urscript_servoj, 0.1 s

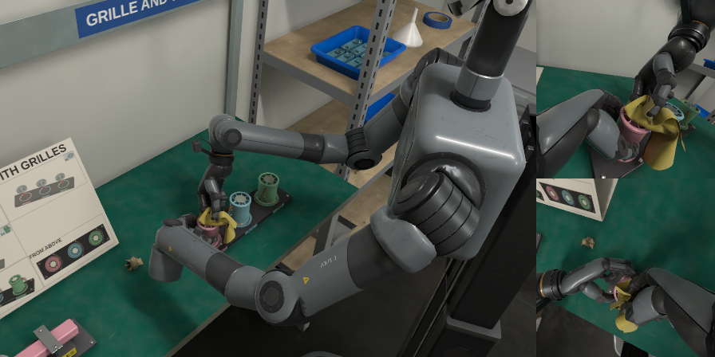R joints 19 12 -20 90 43 -95 70, 505 -57 115, -51 68 -52, 55 -21 -81, 0, tips 21 52 118, 25 64 125, 6 46 122, -14 43 56. L joints 34 17 -41 57 105 -51 -20, 529 -51 56, -50 -67 -55, -80 59 0, 48, tips 16 -16 123, 27 -80 125, 6 -80 125, -13 -42 57. Torso joints 792. Camera 220 815 1042, 14 -75 -65, -96 -27 10
servoj([0.3316, 0.2170, -0.3462, 1.5682, 0.7542, -1.6574, 1.2194]) # right
rq_move(255) # right
set_thumb([0.021, 0.052, 0.118]) # right
set_index([0.025, 0.064, 0.125]) # right
set_middle([0.006, 0.046, 0.122]) # right
set_ring([-0.014, 0.043, 0.056]) # right
servoj([0.5939, 0.3051, -0.7181, 0.9908, 1.8389, -0.8920, -0.3572]) # left
rq_move(129) # left
set_thumb([0.016, -0.016, 0.123]) # left
set_index([0.027, -0.080, 0.125]) # left
set_middle([0.006, -0.080, 0.125]) # left
set_ring([-0.013, -0.042, 0.057]) # left
set_torso([0.792])

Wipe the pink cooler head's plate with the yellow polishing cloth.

servoj([0.3317, 0.2267, -0.3817, 1.5762, 0.7675, -1.6385, 1.2488]) # right
set_thumb([0.020, 0.061, 0.113]) # right
set_index([0.024, 0.052, 0.121]) # right
set_middle([0.006, 0.039, 0.118]) # right
set_ring([-0.013, 0.043, 0.056]) # right
servoj([0.5929, 0.3062, -0.7181, 0.9933, 1.8399, -0.8948, -0.3564]) # left
rq_move(168) # left
set_thumb([0.018, -0.043, 0.117]) # left
set_index([0.026, -0.065, 0.123]) # left
set_middle([0.006, -0.064, 0.121]) # left
set_ring([-0.013, -0.041, 0.057]) # left
